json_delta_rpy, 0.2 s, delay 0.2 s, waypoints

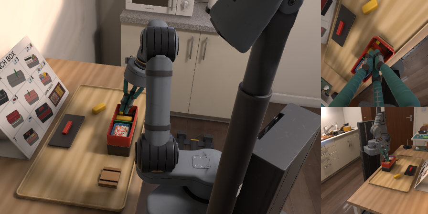R 490 -78 931, 21 22 -95, 40 -91 -12, 6. Base. Camera -215 601 1672, 50 -63 -59, -75 -66 7

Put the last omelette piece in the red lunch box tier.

{"arm": {"position": {"x": 5.7, "y": -8.8, "z": 0.3}, "rotation": {"roll": -9.9, "pitch": 8.6, "yaw": 8.4}, "grip": 0.06}, "base": {"forward": 0.0, "left": 0.1, "turn_left": 0.0}}
